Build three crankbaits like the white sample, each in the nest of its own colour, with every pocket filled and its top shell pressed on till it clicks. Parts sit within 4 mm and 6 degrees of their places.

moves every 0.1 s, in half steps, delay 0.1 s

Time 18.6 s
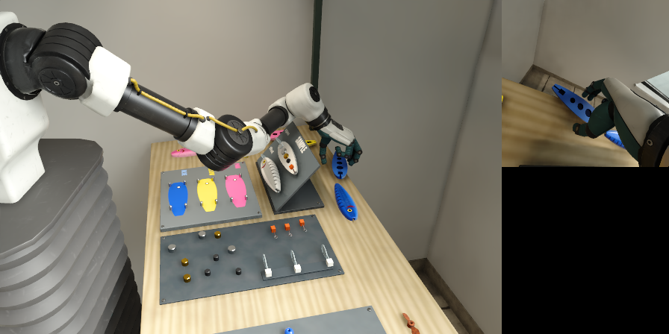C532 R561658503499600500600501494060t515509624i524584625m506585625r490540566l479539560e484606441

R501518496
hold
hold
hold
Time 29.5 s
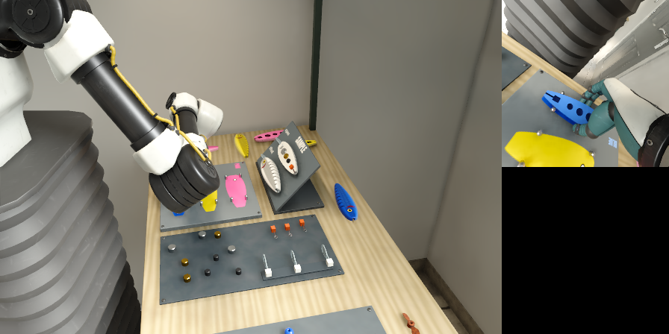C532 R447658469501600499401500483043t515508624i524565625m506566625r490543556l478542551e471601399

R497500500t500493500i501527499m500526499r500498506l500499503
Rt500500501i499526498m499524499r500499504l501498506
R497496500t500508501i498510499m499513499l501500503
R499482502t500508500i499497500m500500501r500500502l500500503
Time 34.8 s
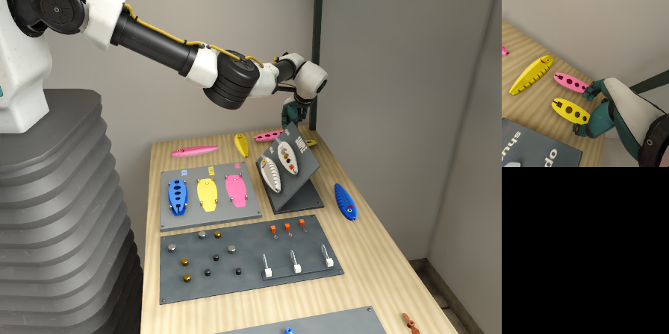C532 R528649535494600495481504598060t515509624i523584625m506584625r490540566l478539560e489577455

hold
hold
R497494498
R495494496
hold
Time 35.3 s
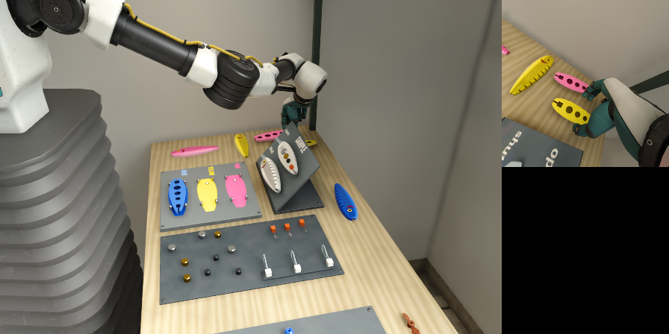C532 R528649534494600494481504598060t515509624i523584625m506584625r490540566l478539560e489577454

hold
hold
R498516499
R497538500
R496548502
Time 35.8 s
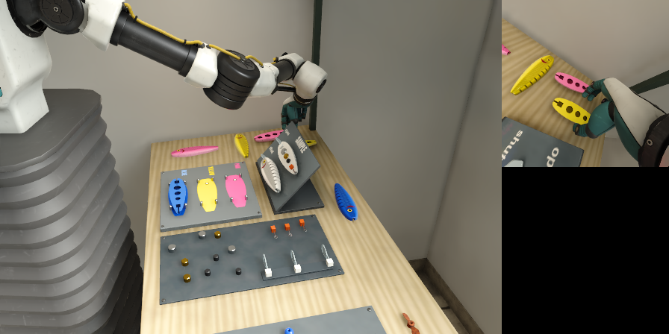C532 R528650534494600495481504598060t515509624i523584625m506584625r490540566l478539560e489577454

R496542502
R496532499
R497522498
R497510498
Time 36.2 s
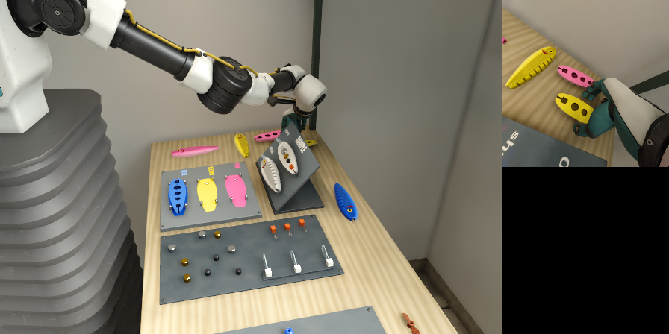C532 R528659535494600495481504598060t515509624i523584625m506584625r490540566l478539560e485582461

hold
hold
Rt500505500i500495500m500496501
hold
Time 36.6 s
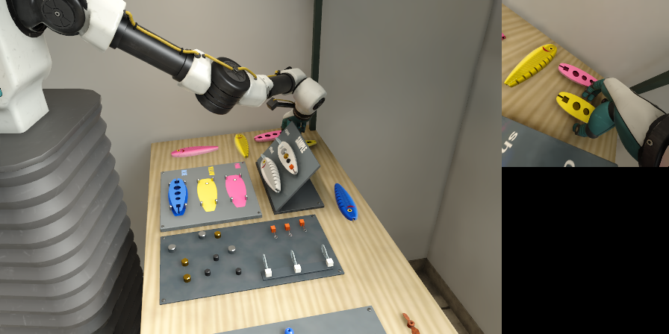C532 R528661535494600495481504598060t515509624i523584625m506584625r490540566l478539560e484583462

Rt500505500i500495500m500496501
Rt500504500i500495500m500495500
Rt500504500i500495500m500495500
Rt500504500i500495500m500495500
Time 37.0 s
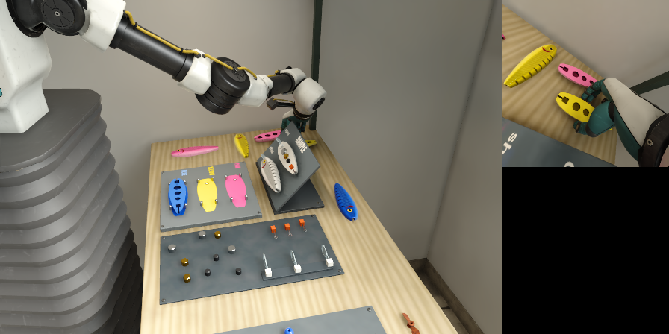C532 R528661535494600495481504598050t515515624i523578626m506581625r490540566l478539560e484583462

Rt500504500i500495500m500495500
Rt500504500i500495500m500495500
Rt500499500i500499500m500495500
Rm500495500
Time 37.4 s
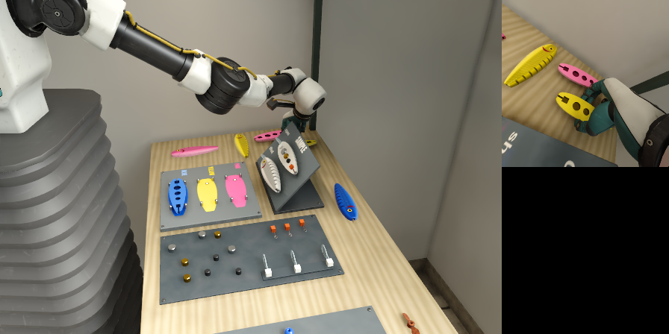C532 R528661535494600495481504598041t515518624i524573626m506575625r490540566l478539560e484583462

Rm500495500
Rm500499500
Rt500507499i500496499l501500499
Rt501513499i500494499m500497499r500500497l501500497
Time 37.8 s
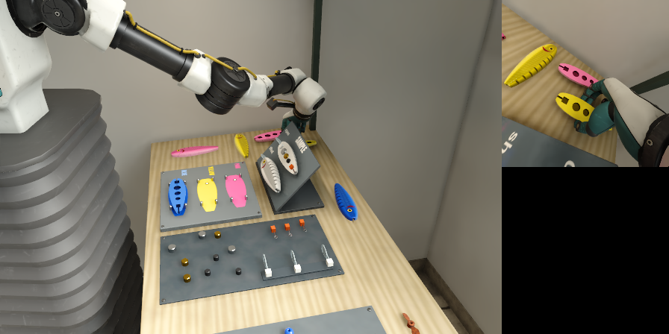C532 R528661535494600495481504598042t515516624i524573626m506572625r490540566l478539560e484583462

R497494498t501516498i499492499m500494499
R497482498r500500497l501500497
R497464498500502500500t501514497i499490498m500492498r500500497l501501497
R489442501501508498500
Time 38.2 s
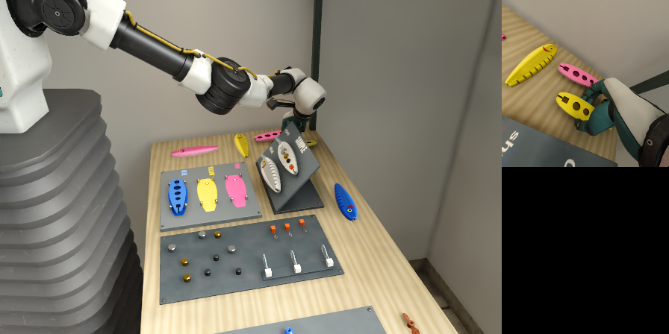C532 R528659534494600495481504598039t515519624i523572626m506572625r490540563l479539557e485582459

R474434500500514500500r500500497l500500498
R450448501500524500500t501515497i499492498r500501497l500500498
R432470502500532500500
R419488505500538500500
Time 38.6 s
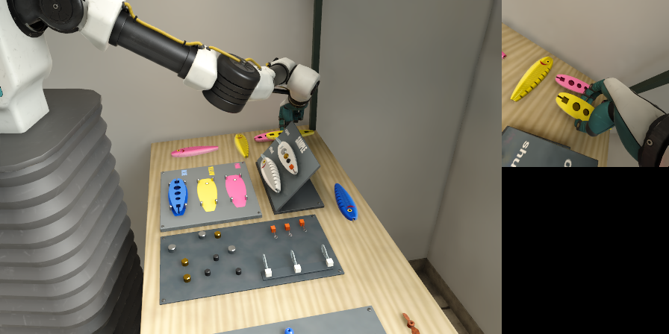C532 R524650535494600495490504599038t515518624i524571625m506571625r490540560l479539554e490576448

R418494506499540502500r500501498l500501498
R415494507500542503500
R410496507502546501500
R398496506502552501500r499501499l500501499
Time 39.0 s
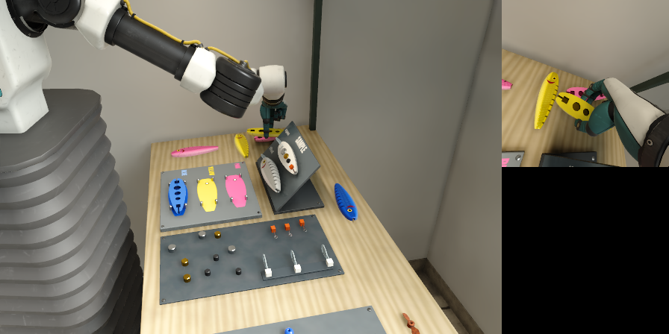C532 R508648535493600496516505599038t515518624i524572625m506571625r490541557l479540552e490576438

R390494500500558500500
R399494473500560500500
R412496440501560498500
R437498409501554498500
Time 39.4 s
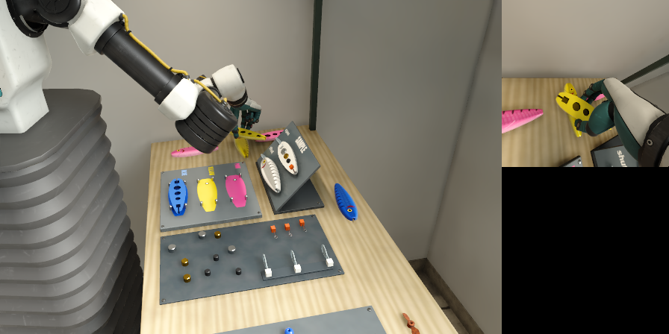C532 R488648534491600500552505585038t515518624i524572625m506571625r490542556l478541551e475592432

R455498390500550500500
R468500380500544500500
R471502379498542499500
R470502381497540500500
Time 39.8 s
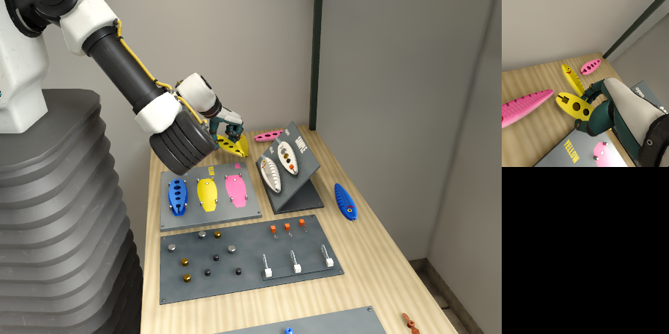C532 R478648514493600504578503562038t515518624i524572625m506571625r489542556l478541551e468592415

R467502384499542502500
R467502384499542502500
R467502384497542500500
R472510401498534499500
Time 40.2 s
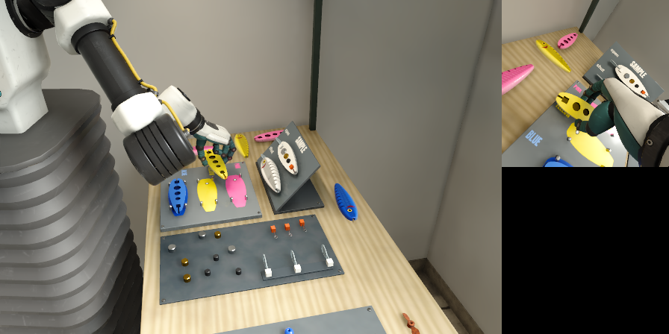C532 R472648490494600506593504537038t515518624i524572625m506571625r489542556l478541551e460586398

R477518423498526499500
R485518458499514502500
R493508487499506502500
hold
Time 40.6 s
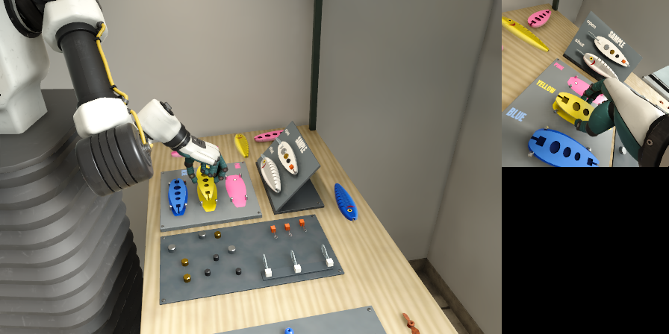C532 R468651473495600507598504519038t515518624i524572625m506571625r489542556l478541551e447583387

hold
hold
hold
hold
R498498503
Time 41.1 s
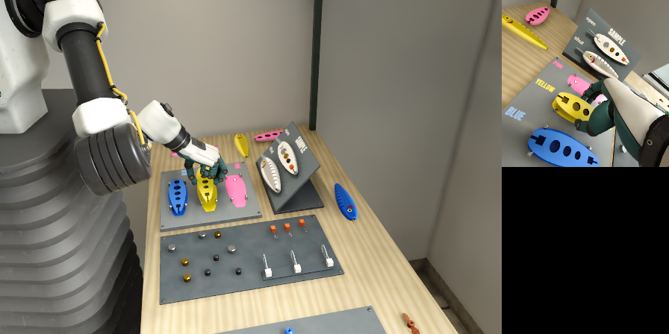C532 R468651473495600506598504518038t515518624i524572625m506571625r489542556l478541551e447583387

R499500504
hold
hold
hold
R498510503500498500500
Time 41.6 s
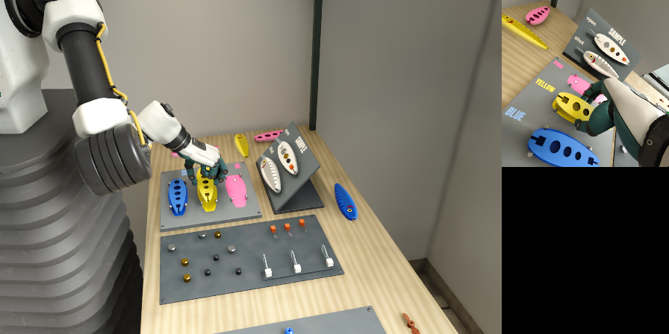C532 R468652473495600506598504518038t515518624i524572625m506571625r489542556l478541551e447583387

R500524503498496499500
R500530503
R499524504
R498514503
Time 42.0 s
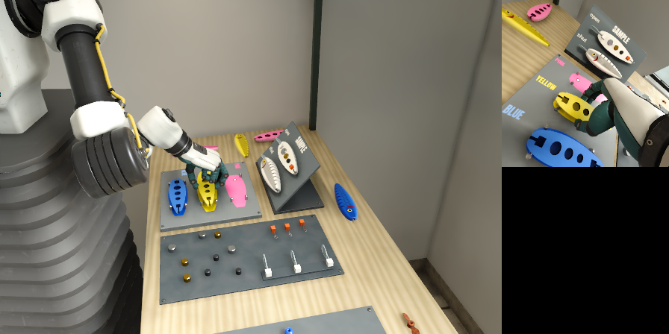C532 R469657473495600506598504520038t515518624i524572625m506571625r489542556l478541551e444586388

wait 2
Rt500511498i500494499m500495498
Rt500504500i500498500m500498500
Rt500499500i500501500m500501500
Rt500497500i500503500m500503500
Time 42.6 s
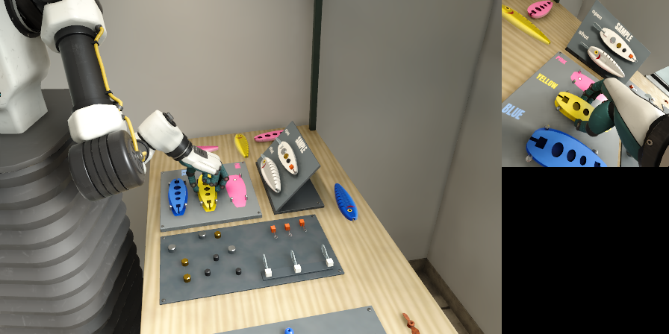C532 R469658474495600506598504520039t515518624i524572625m506572625r489542556l478541551e443586388

Rt500495500i500505500m500505500
Rt500490500i500512500m500513500r500500502l500500503
Rt500493500i500509500m500515500r500498506l500499503
Rt500497500m500514500r500500505l501498506
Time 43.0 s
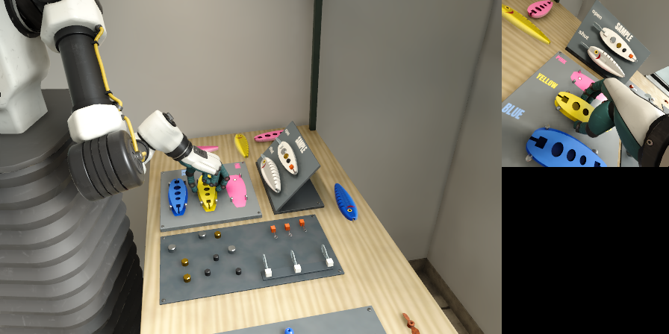C532 R469658473495600506598504520050t515512624i524579626m506577625r490542557l478541551e443586388

Rm500509500r500499503l501499503
Rr500500502l500500503
R499496502m500502500r500500502l500500502
R499484502m500500501r500500502
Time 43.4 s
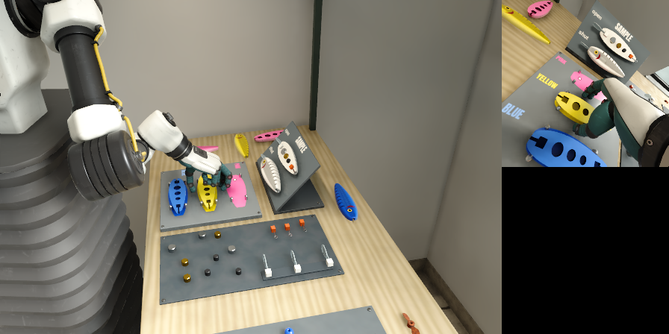C532 R469658473495600506598504520063t515509624i524584625m506589625r490541562l478540556e443586388

R499468504500498500500m500498501r500500502
R505454519501490498500m500495500l501500501
R512452540501476498500m500495500r500500502
R524468570498458499500
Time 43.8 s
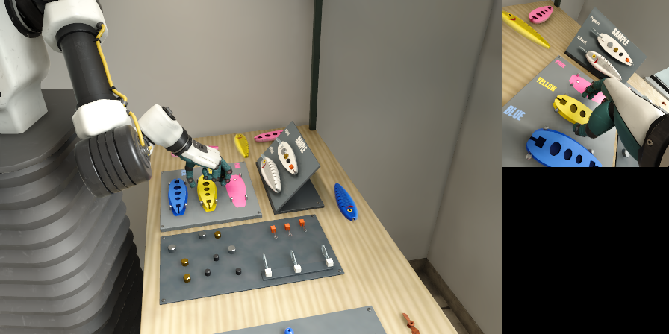C532 R469652476495600506597503524061t515509624i524584625m506587625r490541565l479540559e453581389

R533486590498446499500r500499501l500499501
R540496604500438497500
R538498607498436496500
R538498607498436496500
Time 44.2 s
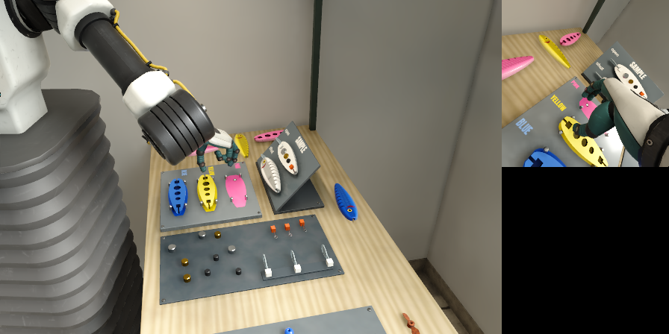C532 R476649493495600503581502559060t515509624i524584625m506585625r490540566l478539560e480571406

R536498606500436497500
R538498600500438497500
R539498595500442497500
R542498585500448497500
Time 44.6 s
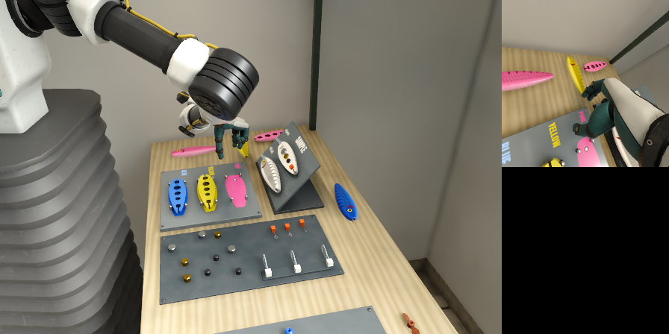C532 R484649513496600500549502587060t515509624i524584625m506585625r490540566l478539560e490566421

R543498578501452498500
R546498567502456497500
R545498562502460497500
R548498556502464497500
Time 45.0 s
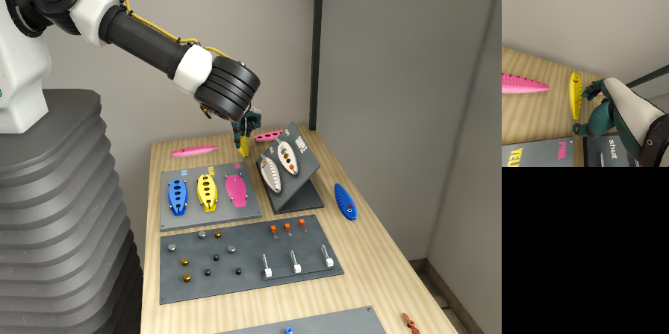C532 R493649527497600499519501598060t515509624i524584625m506585625r490540566l478539560e489573429

R548498556501464498500
R549498554500464497500
R548498556500462497500
R551498558501460498500
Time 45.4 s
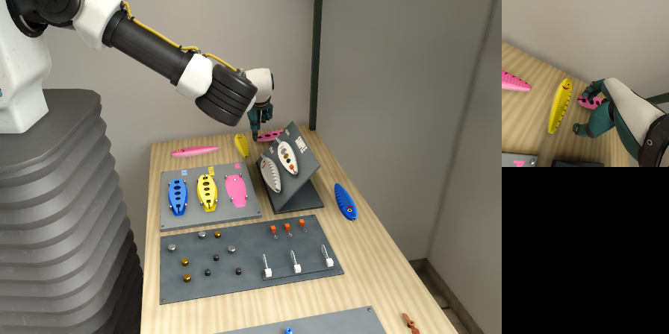C532 R503649539499600499495501600060t515509624i524584625m506585625r490540566l478539560e487581442

R551496561502458497500
R543496555502464497500
R532496543501472498500
R517496524501482498500
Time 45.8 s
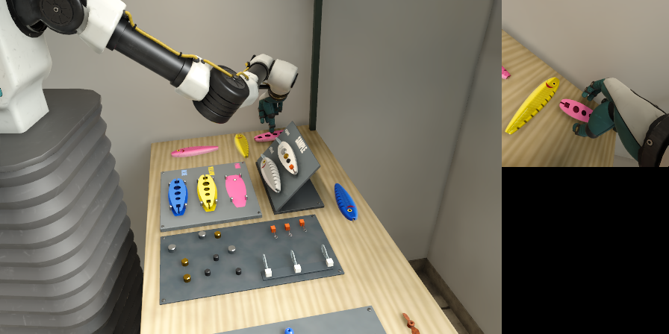C532 R513650550499600500470500595060t515509624i524584625m506585625r490540566l478539560e482586463

R507494508
hold
hold
R498496499
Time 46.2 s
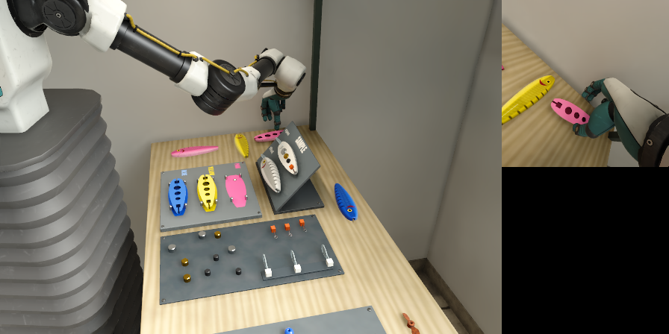C532 R515649552500600500464500593060t515509624i524584625m506585625r490540566l478539560e481585466

R498498499
R497514500
R498534499
R497546498
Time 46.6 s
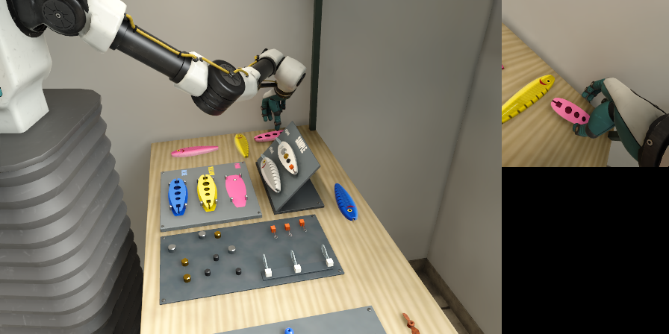C532 R515650552500600500464500593060t515509624i524584625m506585625r490540566l478539560e481586467

R497544498
R497536498
R497526498
R498512499
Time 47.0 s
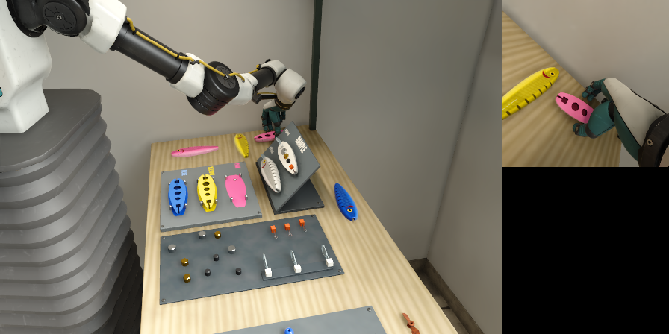C532 R515661552500600500464500593060t515509624i524584625m506585625r490540566l478539560e476588473

hold
R497502498
hold
Rt499501500
Rt499506500i500495500m500495500
hold
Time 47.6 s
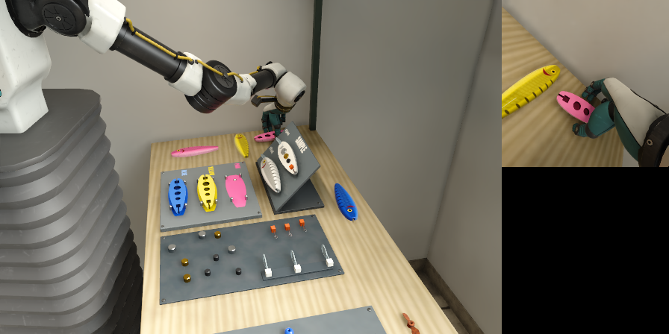C532 R515661552500600501464499593060t515509624i524584625m506584625r490540566l478539560e476588474

Ri500495500
Rt500505500i500495500m500495500
Rt500505500i500495500m500495500
Rt500501500i500495500m500495500
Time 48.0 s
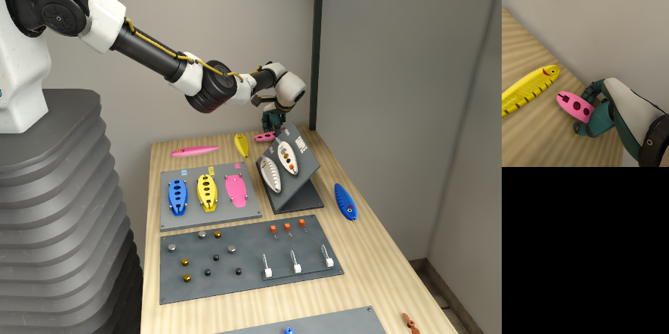C532 R515661552500600501464500593052t515512624i524580625m506578625r490540566l478539560e476588474

Ri499495500m500495500
Ri499494500m500495500
Rm500495500
Ri500494500m500495500
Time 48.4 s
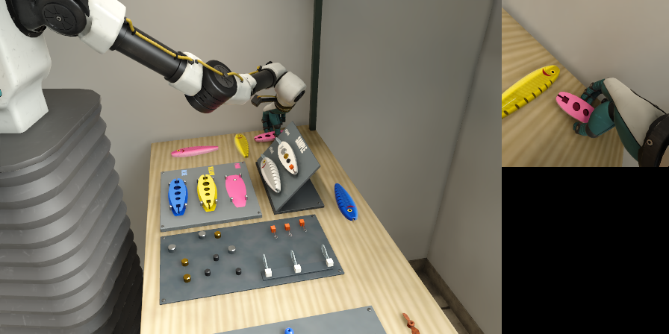C532 R515661553500600501464499593048t515511624i524577626m506571625r490540566l478539560e476588474

Ri500494500m500495500
Ri500494499m500495500
Ri500493499m500495500
Ri500494500m500501500
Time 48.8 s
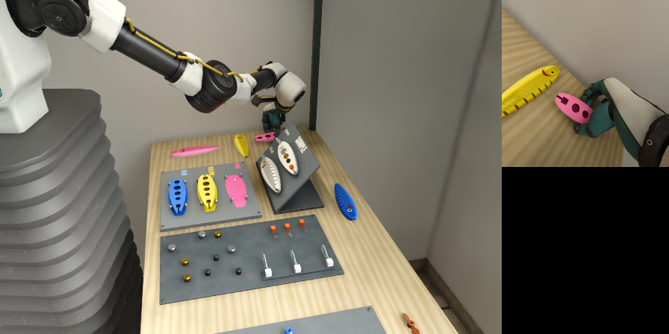C532 R515661553500600501464499593043t515511624i524572625m506566625r490540566l478539560e476588474

Ri500496500
Ri500496500
Ri500494500
hold
